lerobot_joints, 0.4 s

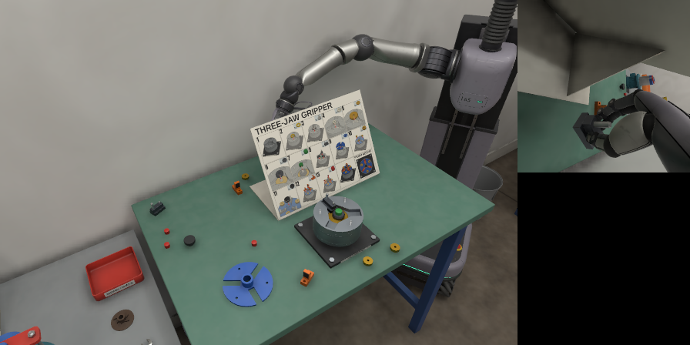R joints 128 59 17 51 -34 -33 -57, 565 -569 967, 9 -37 -92, 97 24 0, 11, tips 13 27 104, 20 51 105, 6 51 105, -8 36 46. Torso joints 753. Base. Camera 1496 -44 1721, -65 -41 -64, -50 87 -5
{"j1.pos": 127.7, "j2.pos": 58.8, "j3.pos": 17.2, "j4.pos": 51.3, "j5.pos": -34.1, "j6.pos": -33.4, "j7.pos": -56.9, "grip.pos": 14, "thumb_x.pos": 12.7, "thumb_y.pos": 27.2, "thumb_z.pos": 104.0, "index_x.pos": 19.8, "index_y.pos": 50.8, "index_z.pos": 105.5, "middle_x.pos": 5.8, "middle_y.pos": 50.9, "middle_z.pos": 105.3, "ring_x.pos": -8.2, "ring_y.pos": 35.9, "ring_z.pos": 46.4, "t1.pos": 753.1, "forward.pos": 0.0, "left.pos": 0.0, "turn_left.pos": 0.0}

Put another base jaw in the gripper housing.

{"j1.pos": 142.2, "j2.pos": 51.7, "j3.pos": 10.0, "j4.pos": 50.9, "j5.pos": -36.9, "j6.pos": -44.0, "j7.pos": -47.7, "grip.pos": 0, "thumb_x.pos": 14.9, "thumb_y.pos": 45.7, "thumb_z.pos": 96.8, "index_x.pos": 18.1, "index_y.pos": 39.8, "index_z.pos": 101.5, "middle_x.pos": 4.5, "middle_y.pos": 41.6, "middle_z.pos": 100.8, "ring_x.pos": -8.2, "ring_y.pos": 36.0, "ring_z.pos": 46.3, "t1.pos": 753.1, "forward.pos": 0.0, "left.pos": -0.1, "turn_left.pos": 0.0}
